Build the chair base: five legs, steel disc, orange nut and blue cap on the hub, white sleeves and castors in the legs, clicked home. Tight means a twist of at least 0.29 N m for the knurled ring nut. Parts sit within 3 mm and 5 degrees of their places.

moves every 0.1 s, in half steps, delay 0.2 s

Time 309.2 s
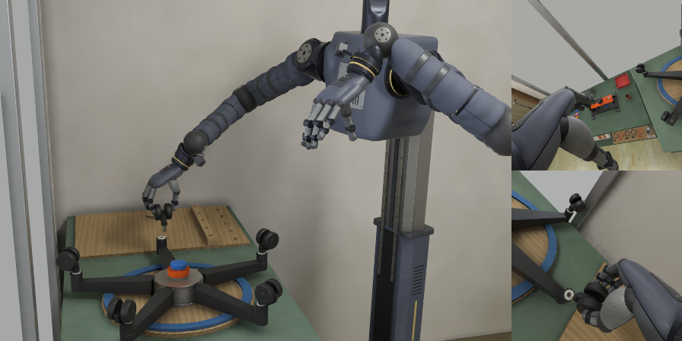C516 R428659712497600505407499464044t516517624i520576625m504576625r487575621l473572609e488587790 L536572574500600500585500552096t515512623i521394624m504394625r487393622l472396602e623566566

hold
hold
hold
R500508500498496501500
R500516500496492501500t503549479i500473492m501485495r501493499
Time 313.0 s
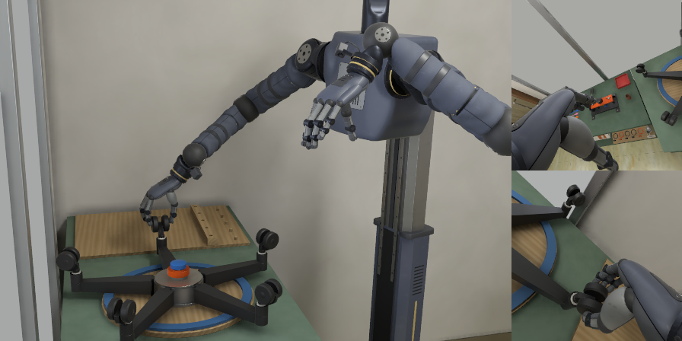C516 R427667710496600503406497467050t515514624i521579626m504579626r487579622l473573609e489595784 L536572574500600500585500552096t515512623i521394624m504394625r487393622l472396602e623566566

Ri500512500m500512500r500512499
Rt501495501i500503500m500504500r500504500
Rl500503499
Rt500501500m500499500r500499500
R500490500l500502499
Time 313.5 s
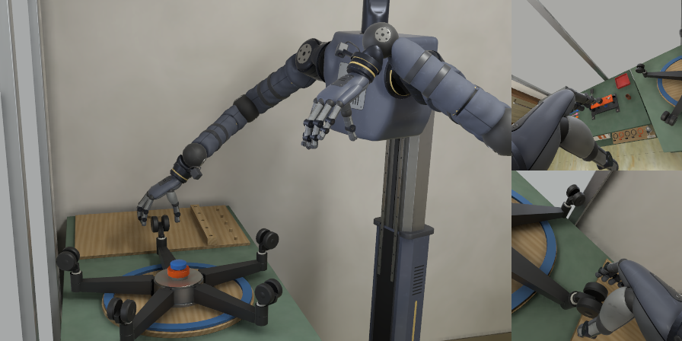C516 R427667710496600503406497467086t515496625i521597626m504597626r487598622l472595607e490595784 L536572574500600500585500552096t515512623i521394624m504394625r487393622l472396602e623566566

R500474500e492482508
R500458500
R500450500
R508442502
R523432506
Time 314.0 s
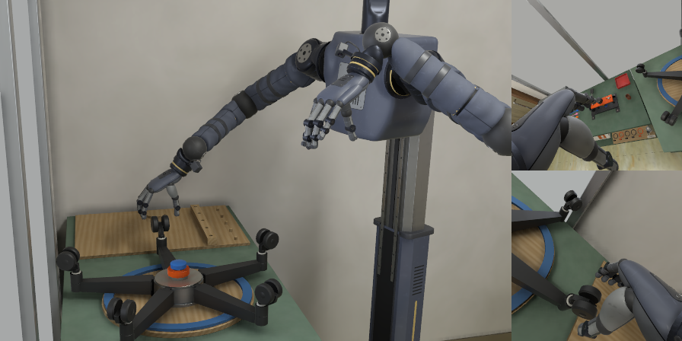C516 R427661710496600503406497467085t515497624i521597626m504597626r487597621l473596607e488592786 L536572574500600500585500552096t515512623i521394624m504394625r487393622l472396602e623566566

R545436511
R566454517
R568470517
R554480514
R533490506
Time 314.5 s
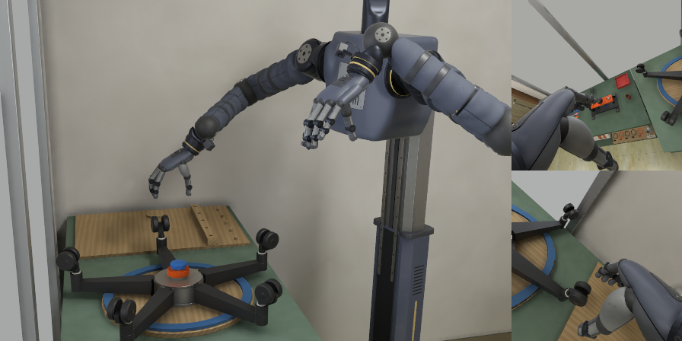C516 R438646713496600503406497467085t515497624i521597626m504597626r487597621l473596607e489582794 L536572574500600500585500552096t515512623i521394624m504394625r487393622l472396602e623566566

R514496503
R502500500
hold
hold
hold
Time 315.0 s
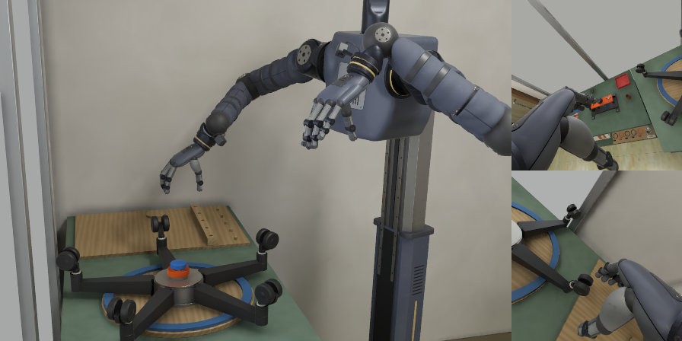C516 R444643715496600503406497467085t515497624i521597626m504597626r487597621l473596607e491579798 L536572574500600500585500552096t515512623i521394624m504394625r487393622l472396602e623566566

hold
hold
hold
hold
hold
hold
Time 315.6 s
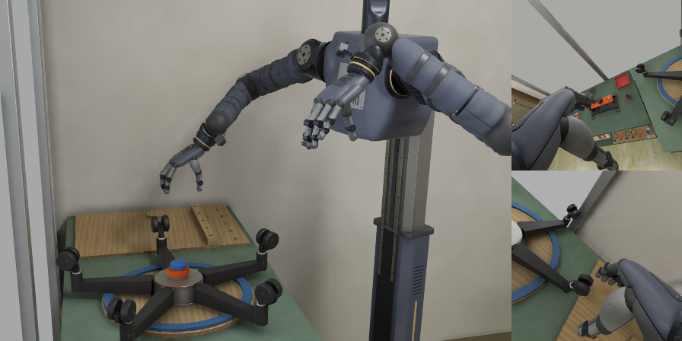C516 R444643715496600503406497467085t515497624i521597626m504597626r487597621l473596607e491579798 L536572574500600500585500552096t515512623i521394624m504394625r487393622l472396602e623566566

hold
hold
hold
hold
hold
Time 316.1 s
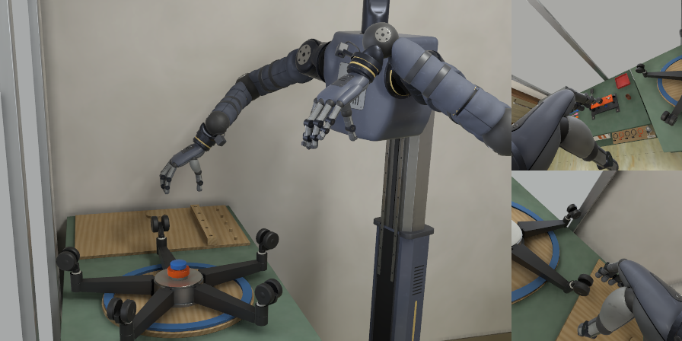C516 R444643715496600503406497467085t515497624i521597626m504597626r487597621l473596607e491579798 L536572574500600500585500552096t515512623i521394624m504394625r487393622l472396602e623566566

done
